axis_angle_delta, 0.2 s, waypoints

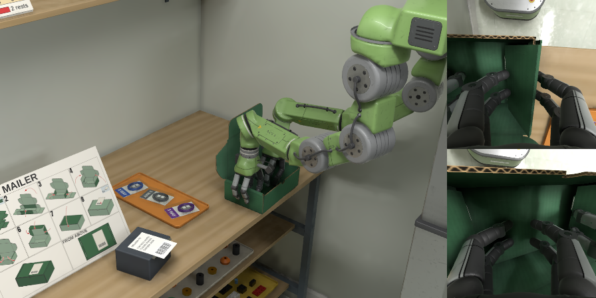R 516 -55 24, -1 34 -94, -2 94 34, 28, tips 18 -21 146, 18 23 146, -18 23 147, -18 -22 146. L 502 81 43, 0 -1 -100, -4 100 -1, 41, tips 18 28 147, 18 -29 147, -18 -27 147, -18 25 147. Base. Camera -438 1439 1091, 54 -70 -47, -78 -62 3

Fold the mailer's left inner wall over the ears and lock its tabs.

right position: -0.3 0.0 -0.7; rotation: 0.89 0.38 0.24 0.2; gripper: 3.8; thumb: -0.1 -1.0 0.3; index: 0.0 0.0 0.0; middle: 0.0 0.0 -0.1; ring: 0.0 -0.3 0.2
left position: 0.0 0.3 -0.6; rotation: 0.30 -0.82 0.48 0.1; gripper: 2.7; thumb: 0.0 -0.9 -0.2; index: 0.0 1.0 -0.3; middle: 0.0 1.1 -0.3; ring: 0.0 -0.9 -0.3
base: 0.0 0.0 0.0
